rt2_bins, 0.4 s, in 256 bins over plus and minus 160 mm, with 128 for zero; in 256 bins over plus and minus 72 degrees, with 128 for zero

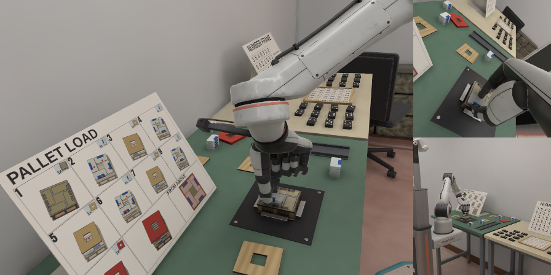R 567 289 60, -1 1 -100, -3 -100 -1, 10, tips 22 44 177, 22 86 178, 9 64 89, -15 61 79, -31 60 72. Base. Camera 419 871 483, 41 -81 -42, -90 -42 -9

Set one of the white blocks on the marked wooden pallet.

0 128 128 122 128 128 128 255 128 128 128 128 128 128 128 128 128 128 128 128 128 128 128 128 128 128
